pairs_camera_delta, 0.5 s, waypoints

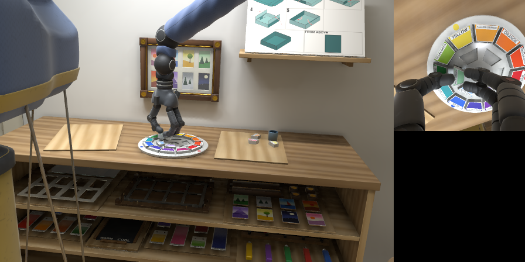R -122 12 1429, -3 96 29, 79 21 -58, 16, tips 0 -21 159, 15 18 160, -15 18 160. Base. Camera 1263, 3 -96 -29

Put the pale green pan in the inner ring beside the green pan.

position x=-3 y=+15 z=+2 rotation rx=-0.3 ry=-0.3 rz=-1.4 grip=-15 thumb thumb_x=+0 thumb_y=+6 thumb_z=-3 index index_x=+0 index_y=-5 index_z=-2 middle middle_x=+0 middle_y=-4 middle_z=-2 | base forward=+0 left=+0 turn_left=+0.0
